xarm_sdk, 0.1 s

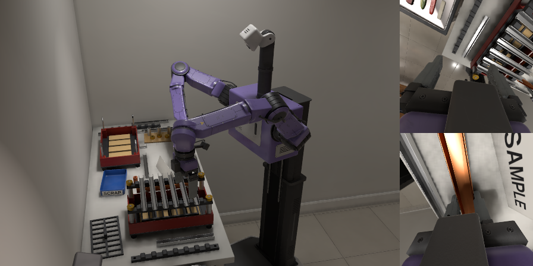R 353 -214 900, -1 0 -100, 94 -35 -1, 30. L 601 300 1162, 0 0 -100, 0 -100 0, 94. Base. Camera 1119 1344 1975, -43 -78 -46, -87 49 -1
right.set_servo_cartesian([352.8, -213.5, 899.8, -179.6, 0.0, 69.5])
right.set_gripper_position(276)
left.set_servo_cartesian([601.3, 300.5, 1161.9, -180.0, 0.0, 0.0])
left.set_gripper_position(850)
base.move(0.0, 0.0, 0.0)

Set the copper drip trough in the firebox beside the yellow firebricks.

right.set_servo_cartesian([352.9, -213.6, 906.9, -179.7, 0.0, 69.5])
right.set_gripper_position(213)
left.set_servo_cartesian([601.4, 300.3, 1161.9, -180.0, 0.0, 0.0])
